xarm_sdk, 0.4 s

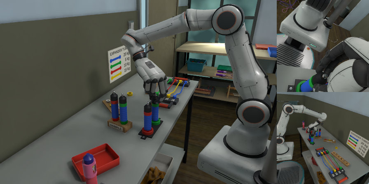R 454 118 144, 0 -3 -100, -99 15 0, 25, tips 22 43 177, 34 89 178, 9 90 178, -14 61 79, -31 59 72. Base. Camera -74 828 567, 61 -68 -41, -75 -66 -1
arm.set_servo_cartesian([454.5, 117.9, 143.9, -179.8, -1.7, -98.6])
arm.set_gripper_position(159)
arm.move_thumb(21.6, 42.8, 176.6)
arm.move_index(34.0, 89.3, 178.0)
arm.move_middle(9.3, 89.8, 177.6)
arm.move_ring(-14.0, 60.9, 79.3)
arm.move_little(-31.0, 59.3, 72.3)
base.move(0.0, 0.0, 0.0)

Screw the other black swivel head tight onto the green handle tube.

arm.set_servo_cartesian([454.7, 116.7, 144.0, -179.8, -0.4, -115.0])
arm.set_gripper_position(66)
arm.move_thumb(23.2, 58.7, 172.6)
arm.move_index(32.3, 80.7, 175.3)
arm.move_middle(8.7, 83.2, 175.1)
arm.move_ring(-14.3, 61.2, 78.6)
arm.move_little(-30.4, 59.2, 72.5)
base.move(-0.1, 0.1, 0.0)
